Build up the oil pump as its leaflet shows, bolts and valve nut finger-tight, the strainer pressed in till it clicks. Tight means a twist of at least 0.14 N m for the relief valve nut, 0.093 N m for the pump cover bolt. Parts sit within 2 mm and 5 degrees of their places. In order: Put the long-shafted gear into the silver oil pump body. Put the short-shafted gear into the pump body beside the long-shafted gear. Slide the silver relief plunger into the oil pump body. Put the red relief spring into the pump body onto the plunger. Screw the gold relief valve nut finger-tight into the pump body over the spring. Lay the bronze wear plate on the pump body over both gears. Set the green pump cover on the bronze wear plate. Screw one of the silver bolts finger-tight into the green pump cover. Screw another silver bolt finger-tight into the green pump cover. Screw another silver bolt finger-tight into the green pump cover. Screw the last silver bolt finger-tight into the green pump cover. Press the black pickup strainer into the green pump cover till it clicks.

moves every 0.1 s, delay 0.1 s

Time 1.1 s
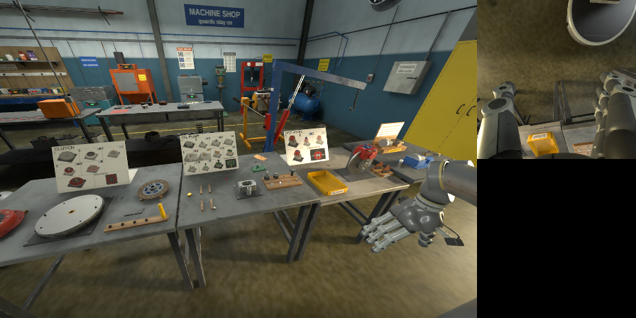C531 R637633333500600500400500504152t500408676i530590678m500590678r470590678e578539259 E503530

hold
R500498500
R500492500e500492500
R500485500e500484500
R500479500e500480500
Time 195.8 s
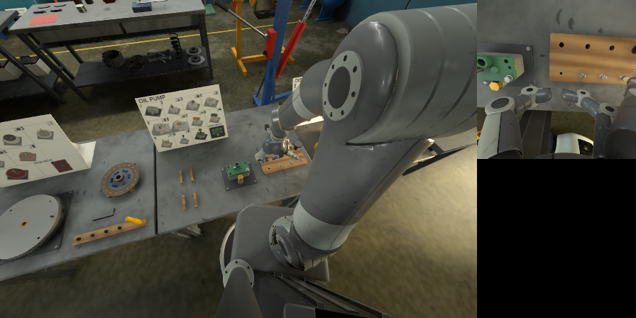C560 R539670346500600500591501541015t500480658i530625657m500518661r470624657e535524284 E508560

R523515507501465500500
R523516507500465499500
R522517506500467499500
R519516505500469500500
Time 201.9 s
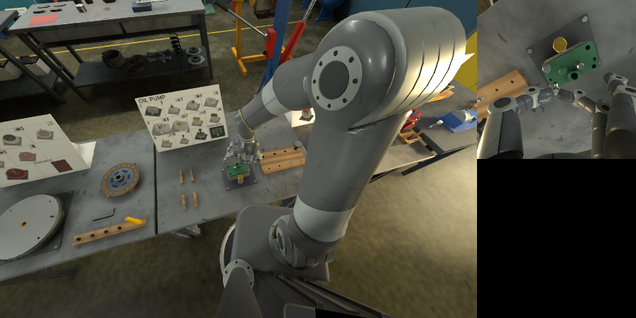C560 R506672348500600500403500524006t500483658i530595676m500512660r470595676e534526292 E508560

R500504500
R500505500
R500506500
R500507500
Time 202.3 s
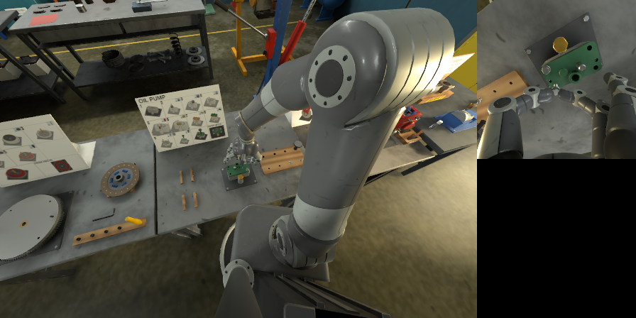C560 R506674348500600500403500524006t500483658i530595676m500512660r470595676e534527294 E508560

R500507500
R500505500
hold
hold
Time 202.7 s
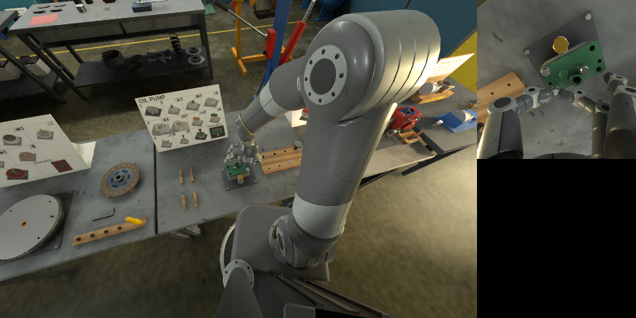C560 R506676348500600500403500524006t500483658i530595676m500512660r470595676e533528295 E508560

R500500500500508500500t500506497m500491496
R500500500500517500500m500491495
R501500500500532500500
R501500500500546500500t500507496
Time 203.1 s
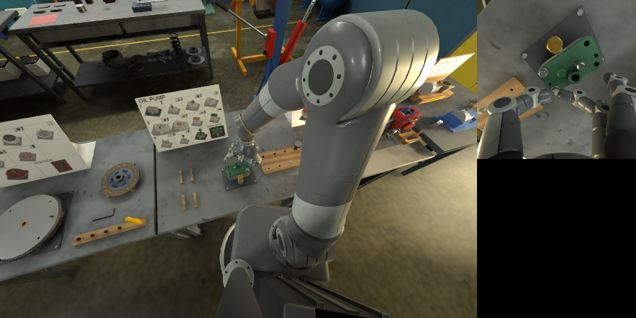C560 R506676348500600500414500551006t500483658i530595676m500512660r470595676e532528295 E508560

R501500500500551500500
R501500500500552500500
R500500500500552500500
R500500500500552500500
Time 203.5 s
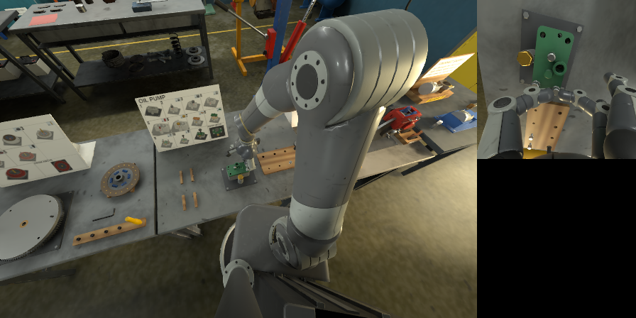C560 R507676348500600500477500597006t500484658i530595676m500512660r470595676e528528293 E508560

R500500500500552500500
R500500499500552500500
R500500499500552500500
R500500499500552500500e486501495
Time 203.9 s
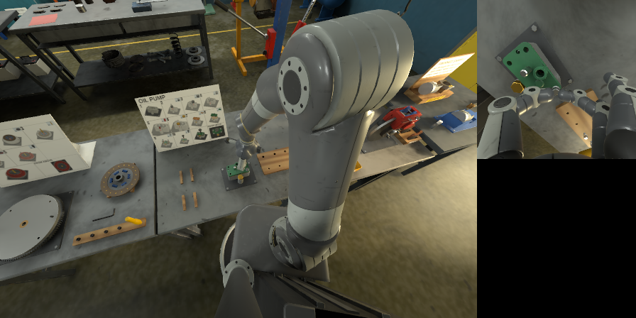C560 R507676348500600500555500584006t500484658i530595676m500512660r470595676e524528292 E508560

R500500499500552500500
R500500499500551499500
R500500499500551499500
R499500499500552500500
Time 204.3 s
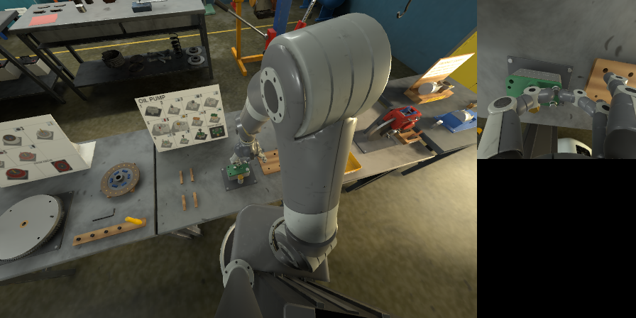C560 R507677348500600500598500518006t500484658i530595676m500513660r470595676e518528289 E508560

R499500499500552500500
R499500499500552500500
R499500500500551500500
R499500500500551500500
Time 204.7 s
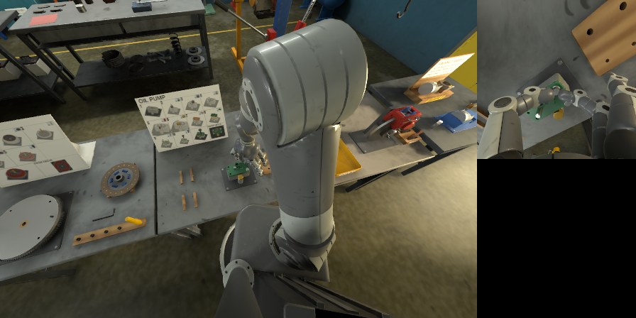C560 R507677347500600500581500441006t500484658i530595676m500513660r470595676e512529288 E508560

R499500500500552500500
R499500500500548500500
R499500500500529500500
R499500500500509500500
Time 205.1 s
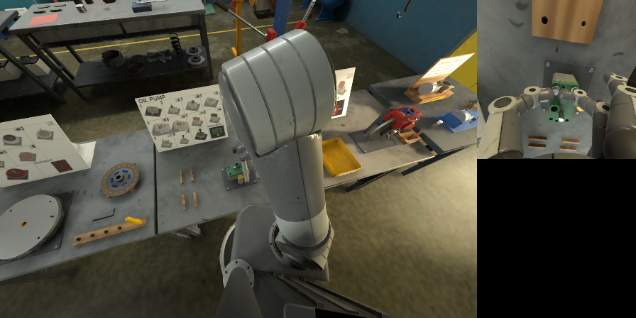C560 R507677347499600500528500404006t500484658i530595676m500513660r470595676e507530285 E508560

R499500500500501500500
hold
Rt500504498m500492496
Rt500501499m500497499
R499500500500498499500t500499500m500501500
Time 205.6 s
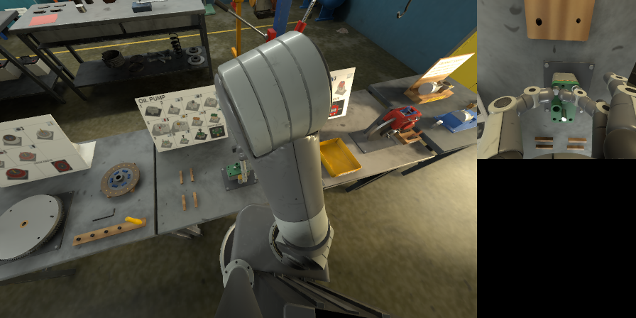C560 R507677347499600500526500403006t500484658i530595676m500513660r470595676e507531285 E508560

Rt500498500m500502500
R499500500500495500500t500496500m500504500
R501500500500476500500i500505497m500504500r500505497
R501500501500456500500i500516492r500516491
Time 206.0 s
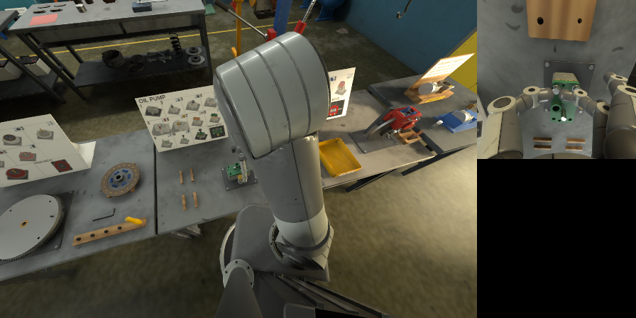C560 R507677347500600500535500406010t500482658i530595676m500515660r470595676e508530286 E508560

R501500501500447500500t500499500i500517491r500520488
R500500500500446500500i500520487r500519488
R500500500500447500500i500514490r500512491
R500500500500447500500i500512491r500509494
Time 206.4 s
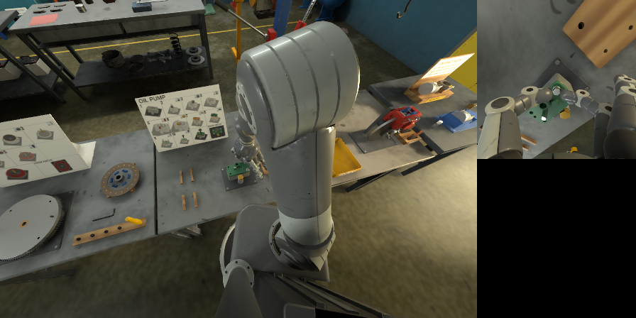C560 R507677347500600500592500460014t500480658i530615665m500517660r470615664e514529288 E508560

R500499501499446500500i500507494r500506495
R501499500499446500500r500505496
R500500500500447501500i500502498
R500500500500447501500i500504496
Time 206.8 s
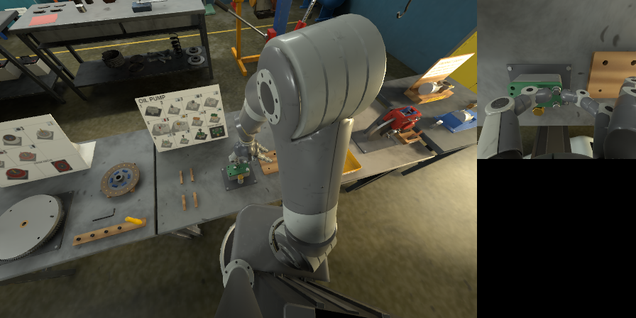C560 R507677348500600500591500542014t500480658i530621660m500517660r470621661e520528290 E508560

R500500500500447500500r500503497
R500500500500447500500
R500500500500447500500i500505496
R500500500500447500500r500503497
